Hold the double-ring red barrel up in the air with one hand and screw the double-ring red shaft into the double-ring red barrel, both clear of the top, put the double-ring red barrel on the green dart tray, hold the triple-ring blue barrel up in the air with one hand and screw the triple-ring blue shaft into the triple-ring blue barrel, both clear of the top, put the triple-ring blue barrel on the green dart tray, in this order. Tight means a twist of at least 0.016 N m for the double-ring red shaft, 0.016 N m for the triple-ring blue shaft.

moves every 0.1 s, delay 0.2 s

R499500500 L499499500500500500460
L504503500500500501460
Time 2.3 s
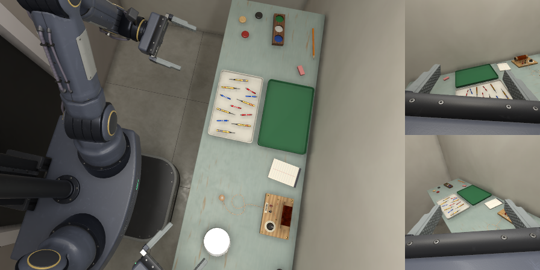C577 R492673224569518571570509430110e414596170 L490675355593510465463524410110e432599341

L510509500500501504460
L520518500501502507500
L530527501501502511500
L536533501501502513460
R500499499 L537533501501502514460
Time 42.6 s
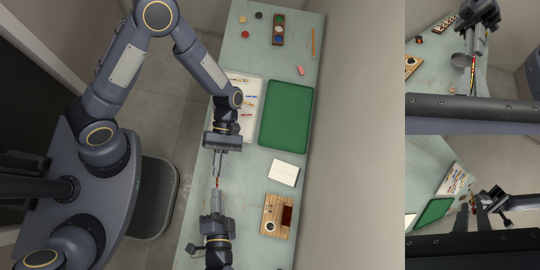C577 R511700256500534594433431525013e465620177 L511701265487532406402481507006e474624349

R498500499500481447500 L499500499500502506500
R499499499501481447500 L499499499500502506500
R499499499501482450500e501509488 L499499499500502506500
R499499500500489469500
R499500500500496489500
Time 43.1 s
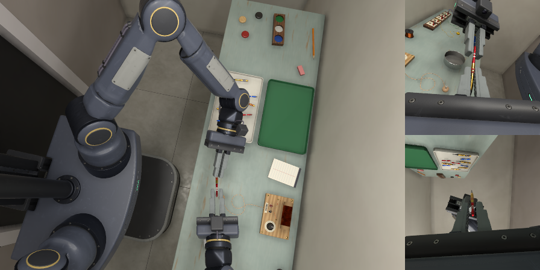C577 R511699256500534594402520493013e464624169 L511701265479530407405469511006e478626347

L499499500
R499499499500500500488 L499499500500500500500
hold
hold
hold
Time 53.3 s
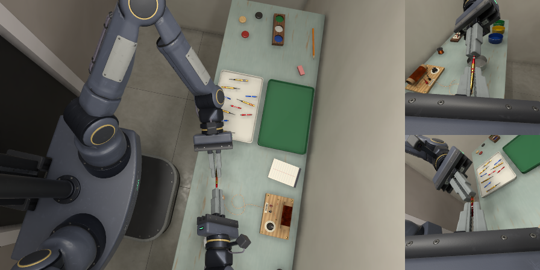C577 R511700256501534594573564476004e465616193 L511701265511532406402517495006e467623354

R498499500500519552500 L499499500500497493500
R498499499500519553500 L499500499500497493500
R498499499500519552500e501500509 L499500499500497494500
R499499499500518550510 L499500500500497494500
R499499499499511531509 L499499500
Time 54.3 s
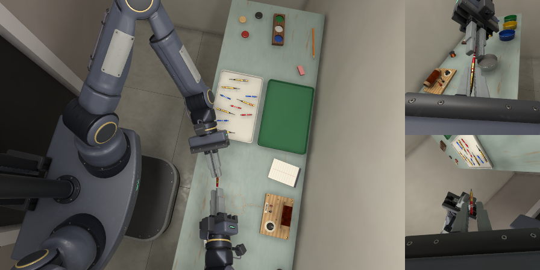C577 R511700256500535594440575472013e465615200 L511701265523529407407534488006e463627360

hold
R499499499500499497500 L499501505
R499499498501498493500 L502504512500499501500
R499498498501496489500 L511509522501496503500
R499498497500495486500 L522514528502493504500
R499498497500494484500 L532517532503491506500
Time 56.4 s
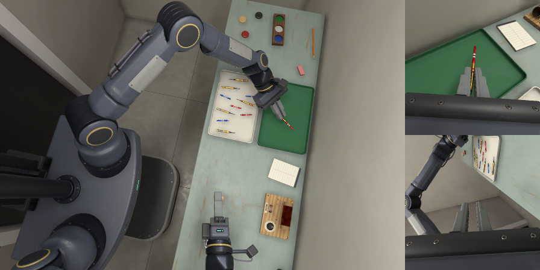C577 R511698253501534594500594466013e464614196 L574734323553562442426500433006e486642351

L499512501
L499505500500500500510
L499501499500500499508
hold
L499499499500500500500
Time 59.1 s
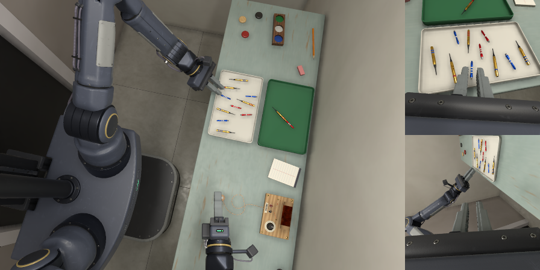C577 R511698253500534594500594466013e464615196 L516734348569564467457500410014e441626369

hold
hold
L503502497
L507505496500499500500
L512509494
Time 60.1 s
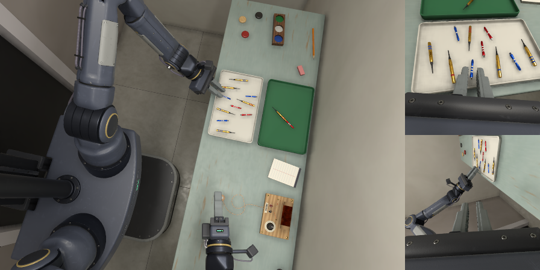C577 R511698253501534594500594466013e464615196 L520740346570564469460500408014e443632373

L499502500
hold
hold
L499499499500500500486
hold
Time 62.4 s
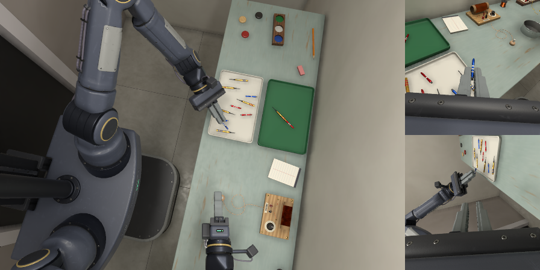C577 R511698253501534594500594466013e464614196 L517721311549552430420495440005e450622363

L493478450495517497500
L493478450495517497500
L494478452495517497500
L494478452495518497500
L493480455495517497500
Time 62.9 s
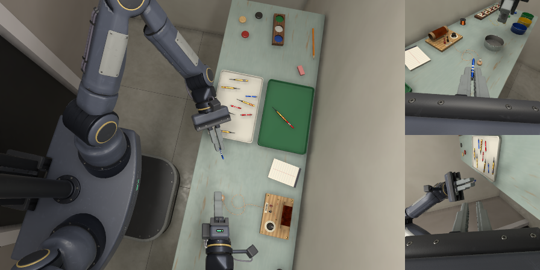C577 R511698253501534594500594466013e464614196 L514709285526542413405496470005e458621358

L493482458495517496500
L495487470497513497500e516507495
L497491482498508498500
L498495492499504499500
hold
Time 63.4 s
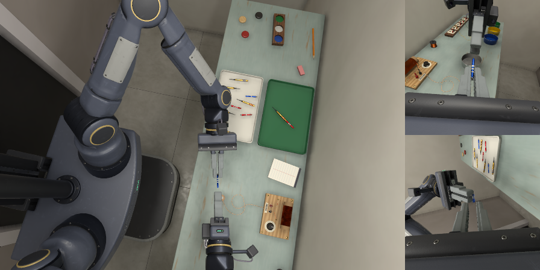C577 R511698253501534594500594466013e464614196 L511701264502535406400500498005e468623353

hold
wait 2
R499501503
R499502506
R498504511
R498505514
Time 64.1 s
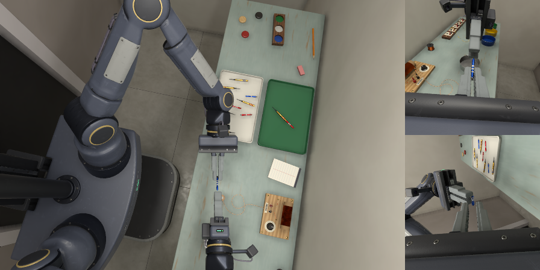C577 R511698254501534594500594466013e465615196 L511700263500534406400500500005e469623353

R499504513
R499502508
R498501504
R498500502
R499500501
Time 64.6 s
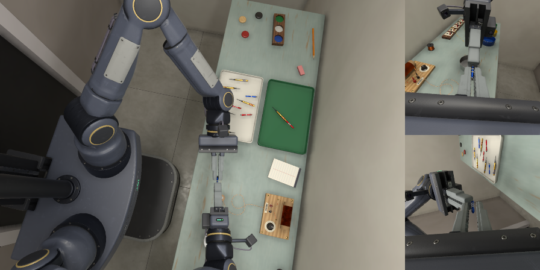C577 R511700260500534594500594466013e466616199 L511700263500534406400500500005e469623353

hold
hold
R499499499500500500487
hold
hold
hold
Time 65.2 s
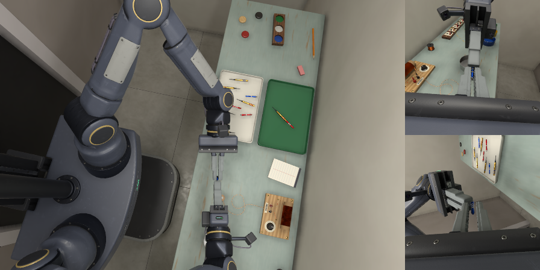C577 R511701261500534594500594466013e466616199 L511700263500534406400500500005e469623353

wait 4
L499499499500500500510
L499499499500500500509
hold
hold
hold
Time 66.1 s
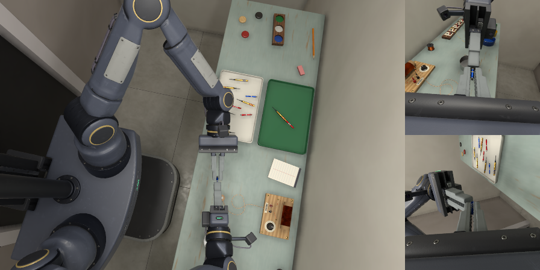C577 R511701261500534594500594466004e466616199 L511700263500534406400500500014e469623353

hold
R499498497 L498499501501502499500
R499497494 L498499503502504497500
R499496489 L498499507504507495500
R499494484 L497499511506510493500
R499493483 L497499514508512491500
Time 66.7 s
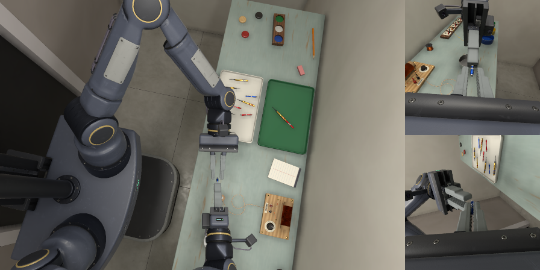C577 R511700259500534594500594466004e466616199 L511700264497536407400503504014e469623352

R499495487 L497502514508513491500
R499497492500496489500 L499506514508514491500
R499498497501488469500e500501497 L500509514508514490500
R499499499501483455500 L500512513508514490500
R498500499500482451500 L501513513508514491500
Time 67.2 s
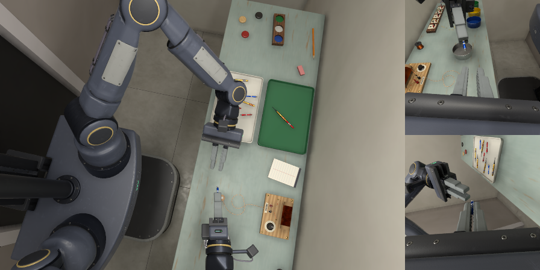C577 R511698253500534594513593466004e464615195 L511702272483550415405516528014e469619349

R498499499500482449500 L502514514509513491500
R499499500501482451500e501501494 L501513514509513491500
R499499499501481450500 L501513514508514490500
R499500499500482450500 L502513514508513490500
R499499499501482449500 L502513514509513490500
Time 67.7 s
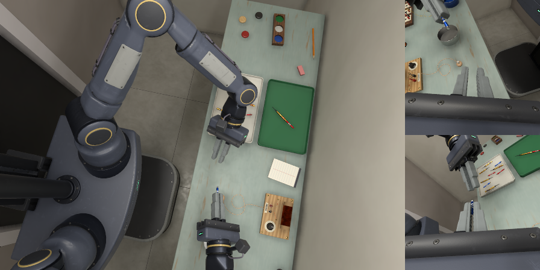C577 R511698253500534594589543484004e464615192 L512709280474566429420526554014e472620346

R498499499501482450500 L502513514509514491500
R499499499500482450500e500502493 L503513514508514491500
R499499500500482450500 L503513515508513490500
R499499500500481451500 L502512515508513490500
R499500499500481449500 L503512515508514490500
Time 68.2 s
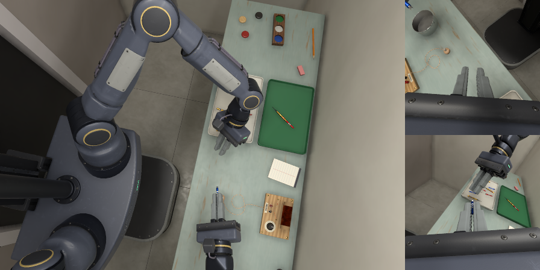C577 R511698253500534594587454516004e464616187 L514717288471580447441529576014e475620343

R499500499500482451500e500503492 L503512514508513491500
R498499499501482450500 L503513514509513491500
R498499500501482450500 L503513514509513490500
R499499499500482450500 L504512515508513490500
R499500499500482451500e500503491 L504511515508513491500
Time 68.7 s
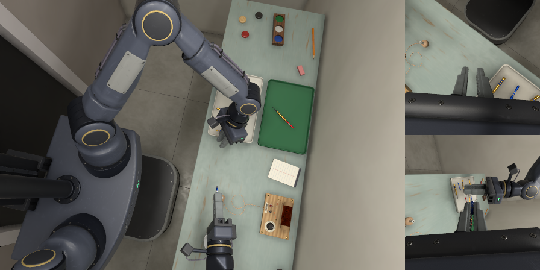C577 R511698253500534594506406534004e464617182 L516724296475591467467524591014e476619341

R499499500500482451500 L504511514508514491500
R499500500500482450500 L504512514508514490500
R499499499501482450500 L505512515509513490500
R499499499501482451500e500506489 L505511514509513491500
R499499499500482450500 L505511514508513491500
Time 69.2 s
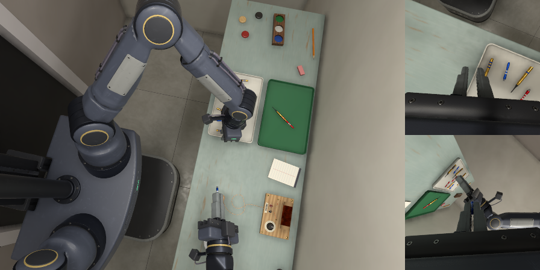C577 R511698253500535594420443521003e463619175 L519731304486598486495514599014e477618338

R499499500500482449500 L503509513507511491500
R498499500500482449500 L502506509505508493500
R499500500500486462500 L502503504503505496500
R499499499500493481500
R499499499
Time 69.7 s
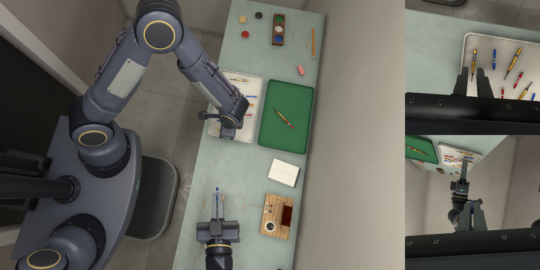C577 R511698253501534594405529490003e463623168 L521736310499600499516501599014e478617335

hold
hold
L496504501
L493510501500499500500e504506503
L492514501
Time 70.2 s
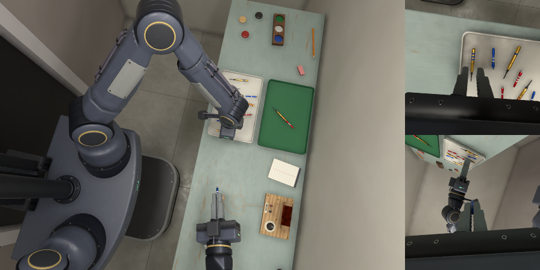C577 R511698253501534594408538487003e463624167 L522736311500600500517500599014e478617335

L493515500
L495511500
L497506500
L499502500
L499501499
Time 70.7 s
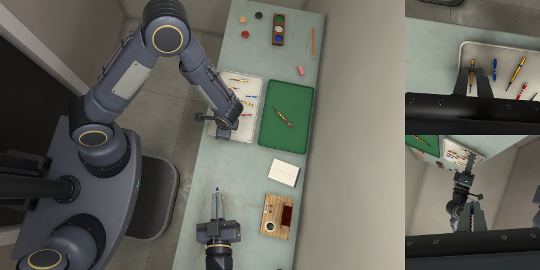C577 R511698253501534594408538487003e462624167 L519743311500600500516500599014e481620335

hold
hold
L499499500500500500486
hold
hold
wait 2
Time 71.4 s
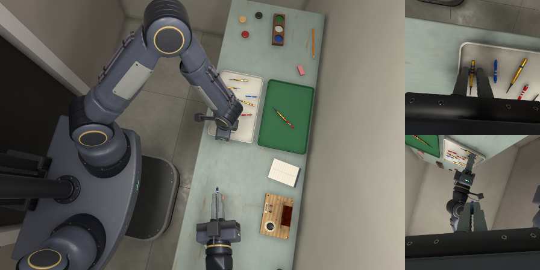C577 R511698253501534594408538487003e462624167 L519744311500600500516500599014e481620335

hold
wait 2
L499496500500497501500
L499491500501493502500
L498486499501489503500
L497483497500485505500
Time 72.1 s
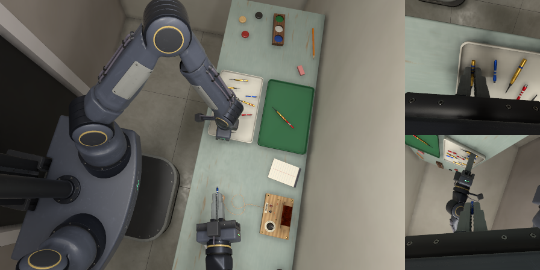C577 R511698253501534594408538487003e462624167 L519743311499600500513500599006e481620335

L497482494500483506500
L497482489501483506500
L496483484501484506500
L495484482500484506500
L495484481500483506500
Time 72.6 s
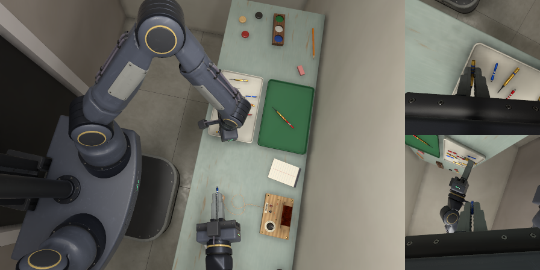C577 R511698253501534594408538487003e462624167 L517734308489599500485499599006e479616333

L495485481501483506500
L496484481501483506500
L495484481500483506500
L495484480500483506500
L496485481500483506500
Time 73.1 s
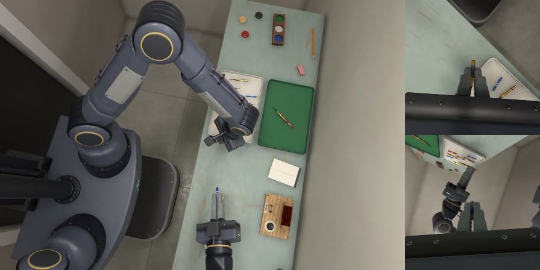C577 R511698253501534594408538487003e462624167 L515726298479598496455494589006e479614328

L496485481501483506500
L496484481501483506500e501498496
L495484480500483506500
L496485481500484505500
L496484480500483505500
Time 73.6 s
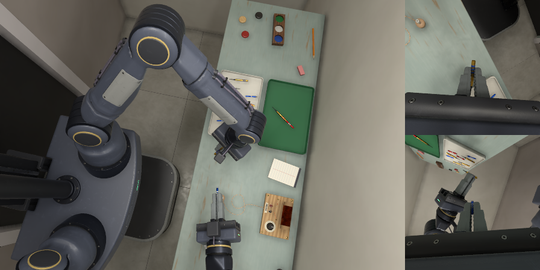C577 R511698253501534594408538487003e463624167 L513718287471595489430487570006e478612324

L496484480500483506500
L496484480500483506500
L496484480501483506500
L496485481501483506500
L497486481500483506500
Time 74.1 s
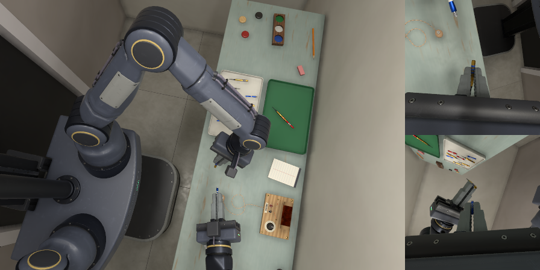C577 R511698253501534594408538487003e463624167 L512710277466592480414478545006e477610321

L498489482500484506500
L498492485500485505500
L499494489500488504500
L499496492500491503500
hold
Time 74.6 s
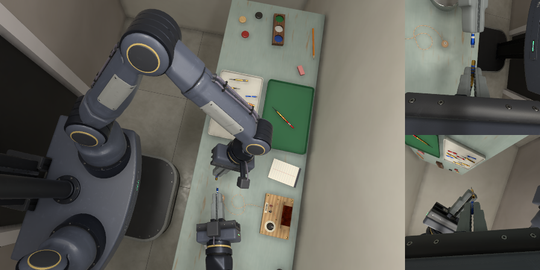C577 R511698253501534594408538487003e463624167 L511704268464588470407468518006e476608319

hold
L499499500
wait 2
R499500502
R499501503
R499501505
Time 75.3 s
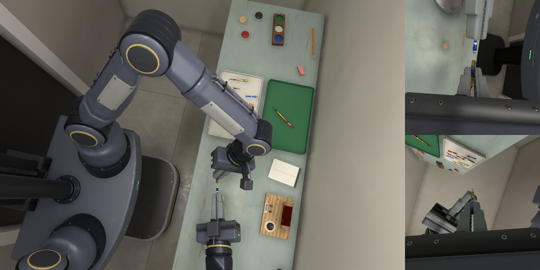C577 R511698253501534594408538487003e463624167 L511703266464588468407466513006e476608318

R499501506
R499501506
R499501504
R499501503
R499501502500501503500
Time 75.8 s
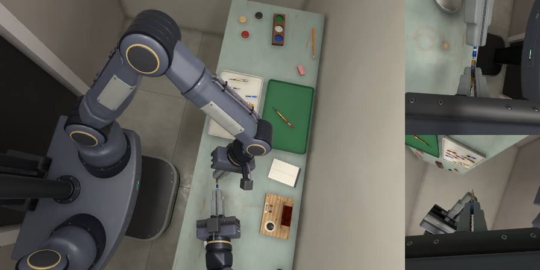C577 R511699255500534594408538487003e464625168 L511703266464588468407466513006e476608318

R499500501500508521500e502496510 L499499500500498497500
R499500501500515541500 L499499499500497494500
R498499501499518550500 L499499500500498493500
R499499501499519552500 L499499499500498494500
R499500501499519553500 L499499499500498494500
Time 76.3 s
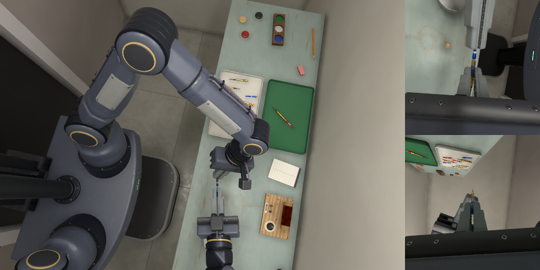C577 R511699256500534594400507498003e465623171 L511704266468589468405470511006e474607319

R498500501500519552500e501494516 L499499499500498493500
R498499501500519553500 L499499500500497493500
R498499501499519553500 L499499500500497493500
R499499501499519554500 L500499499500498493500
R499499501500519552500 L500499499500498494500
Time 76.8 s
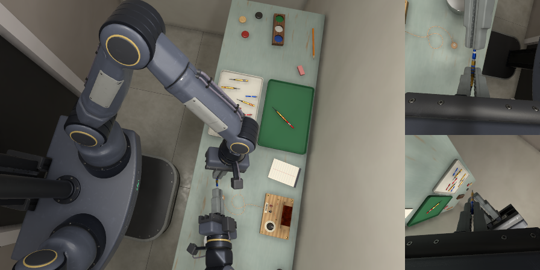C577 R511699256500534594442423528004e465620178 L511704266481592467402482507006e468603320

R498499501500519552500 L500499499499497494500
R498499501500519553500e502497514 L499499500500497493500
R498499501500519553500 L499499500500498493500
R498499501500519553500 L500500500500498493500
R498500501500519552500 L500500499500498493500
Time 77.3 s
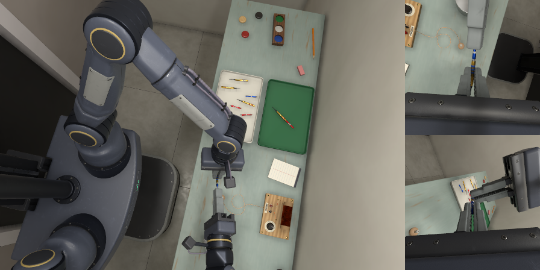C577 R511699256500535594542415531004e465618185 L511703266493594466400494502006e463600321

R498499500500520553500 L499499499500498493500
R498499501500520554500e501498512 L499499499500497493500
R498500501500519553500 L499499500500497494500
R499500501500519552500 L500500500500498494500
R499500500499519553500 L500500499500498493500
